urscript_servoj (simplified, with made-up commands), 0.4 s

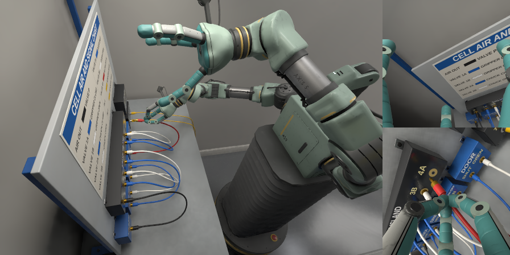R joints 68 38 -47 102 66 -102 -102, 690 -249 1090, 81 -1 -58, -58 4 -81, 0, tips 0 -2 146, 4 7 147, -7 3 147. L joints 139 11 -95 67 -138 81 -51, 655 40 1535, 98 0 -17, 0 -100 0, 142, tips 0 82 147, 71 -41 147, -71 -41 147. Torso joints 360. Base. Camera 675 392 1732, -20 -64 -74, -97 21 8
right: servoj([1.1872, 0.6592, -0.8125, 1.7853, 1.1604, -1.7736, -1.7813])
right: rq_move(255)
right: set_thumb([0.000, -0.002, 0.146])
right: set_index([0.004, 0.007, 0.147])
right: set_middle([-0.007, 0.003, 0.147])
left: servoj([2.4294, 0.1840, -1.6661, 1.1629, -2.4165, 1.4224, -0.8920])
left: rq_move(0)
left: set_thumb([0.000, 0.082, 0.147])
left: set_index([0.071, -0.041, 0.147])
left: set_middle([-0.071, -0.041, 0.147])
set_torso([0.360])
set_base([0.000, 0.000, 0.0000])

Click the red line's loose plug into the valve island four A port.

right: servoj([1.1395, 0.6407, -0.8041, 1.7364, 1.0603, -1.6667, -1.8887])
right: rq_move(144)
right: set_thumb([0.000, 0.033, 0.116])
right: set_index([-0.036, -0.021, 0.097])
right: set_middle([0.037, -0.021, 0.097])
left: servoj([2.4306, 0.1828, -1.6653, 1.1589, -2.4144, 1.4220, -0.8954])
set_torso([0.359])
